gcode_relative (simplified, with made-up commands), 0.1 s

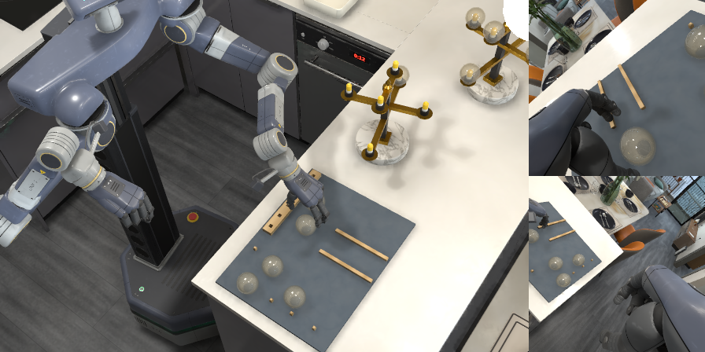R 343 -374 411, 0 0 -100, 99 15 0, 24, tips 15 20 125, 15 74 126, 6 44 75, -10 40 66, -21 40 59. L 572 -27 95, -1 0 -100, -99 12 1, 76, tips 15 -1 124, 24 -92 126, 7 -92 126, -10 -40 66, -21 -39 60. Base. Camera 1058 -888 1614, -34 49 -80, 87 49 -8

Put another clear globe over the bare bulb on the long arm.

T2 G91 G1 X0.2 Y0.0 Z-0.4 A0.0 B0.0 C0.0 S75.5
